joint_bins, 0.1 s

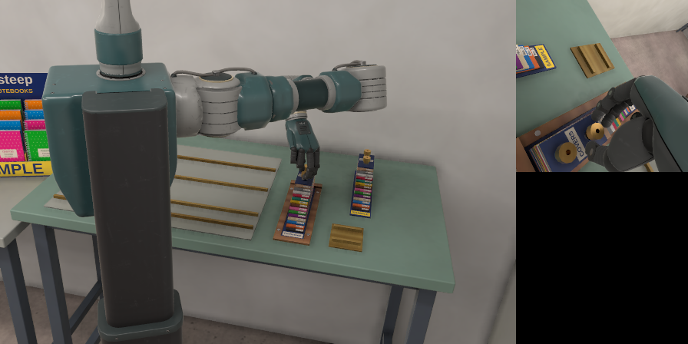R joints 86 80 -105 94 -86 107 9, 335 -466 86, 0 1 -100, -100 -9 0, 25, tips 15 27 124, 24 67 126, 6 67 125, -10 40 66, -21 39 59. Torso joints 743. Base. Camera -854 7 768, 84 -24 -48, -25 -97 4

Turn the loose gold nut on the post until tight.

127 131 128 144 105 128 101 66 128 128 128 128 128 128 128 128 128 128 128 128 128 128 128 128 128 128 128
